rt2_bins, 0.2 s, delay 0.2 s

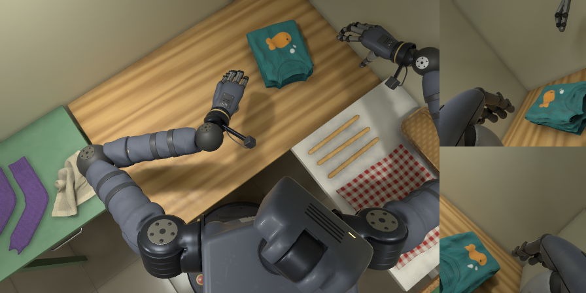R 618 -310 1021, 30 28 -91, 65 64 41, 96, tips 15 -10 124, 21 101 126, 4 104 126, -13 104 121, -28 102 103. L 497 37 1000, 46 -20 -87, -79 35 -50, 84, tips 15 3 124, 21 -96 126, 4 -95 126, -13 -96 121, -28 -97 106. Base. Camera 69 113 1990, 26 -1 -96, -4 -100 0

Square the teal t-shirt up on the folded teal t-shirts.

0 127 128 129 128 128 128 0 128 128 128 128 128 128 128 128 128 128 128 128 128 128 128 128 128 128 128 128 128 34 128 128 128 128 128 128 128 128 128 128 128 128 128 128 128 128 128 128
